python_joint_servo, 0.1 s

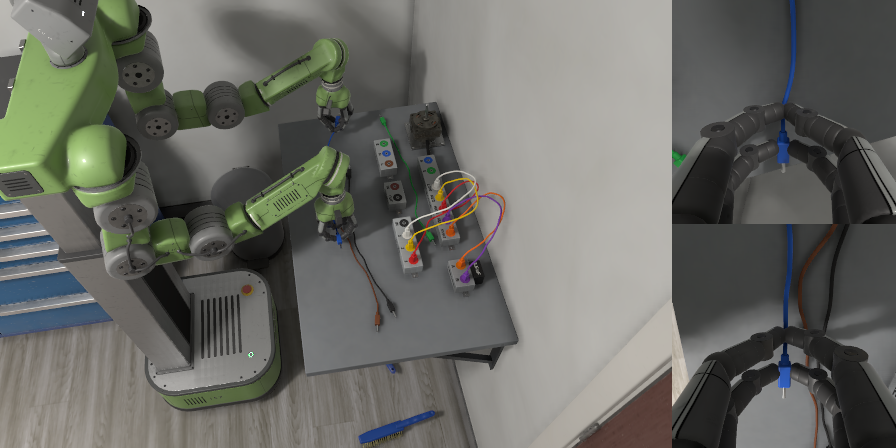R joints -14 -17 80 49 59 -147 66, 485 -100 48, 0 0 -100, 99 11 0, 0, tips 18 -5 147, 18 7 147, -18 11 146, -18 -11 146. L joints 10 -3 71 43 57 -144 26, 534 274 48, -1 0 -100, -93 37 1, 0, tips 19 5 147, 18 -6 147, -18 -11 145, -18 11 145. Torso joints 686. Base. Camera 440 -899 1246, 3 56 -82, 99 -14 -6
right.servo_j([-0.237, -0.297, 1.401, 0.857, 1.028, -2.560, 1.155])
right.gripper.move(0.000)
right.move_thumb(0.018, -0.005, 0.147)
right.move_index(0.018, 0.007, 0.147)
right.move_middle(-0.018, 0.011, 0.146)
right.move_ring(-0.018, -0.011, 0.146)
left.servo_j([0.167, -0.048, 1.239, 0.744, 0.998, -2.520, 0.456])
left.gripper.move(0.000)
left.move_thumb(0.019, 0.005, 0.147)
left.move_index(0.018, -0.006, 0.147)
left.move_middle(-0.018, -0.011, 0.145)
left.move_ring(-0.018, 0.011, 0.145)
torso.move(0.686)
base.move(0.000, 0.000, 0.000)

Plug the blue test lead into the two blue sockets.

right.servo_j([-0.244, -0.300, 1.420, 0.849, 1.034, -2.563, 1.174])
right.move_thumb(0.018, 0.021, 0.132)
right.move_index(0.018, -0.029, 0.124)
right.move_middle(-0.018, -0.021, 0.127)
right.move_ring(-0.018, 0.021, 0.127)
left.servo_j([0.169, -0.070, 1.262, 0.755, 1.007, -2.514, 0.472])
left.move_thumb(0.018, -0.021, 0.132)
left.move_index(0.018, 0.029, 0.124)
left.move_middle(-0.018, 0.018, 0.129)
left.move_ring(-0.018, -0.018, 0.128)
